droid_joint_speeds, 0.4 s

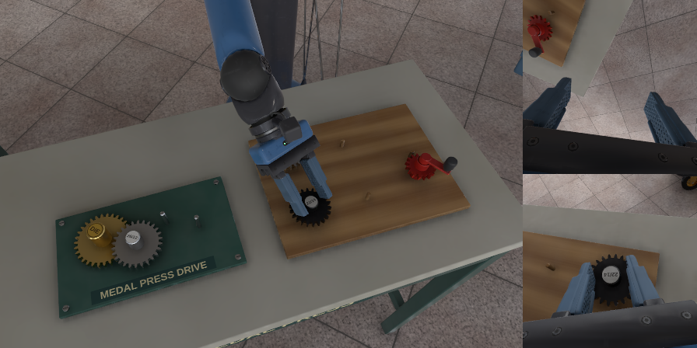R joints 7 9 72 32 -38 137, 642 -210 64, 73 24 -64, 32 -95 0, 42. L joints -4 26 89 0 -107 19, 605 179 216, 14 -1 -99, -25 97 -5, 94. Torso joints 832. Camera 908 -384 637, -50 17 -85, 33 94 -1

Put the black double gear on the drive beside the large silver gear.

[0.01, 0.00, 0.00, 0.03, -0.01, -0.04, 0.98, 0.00, 0.00, 0.01, 0.00, 0.00, 0.00, 0.00, 0.000]
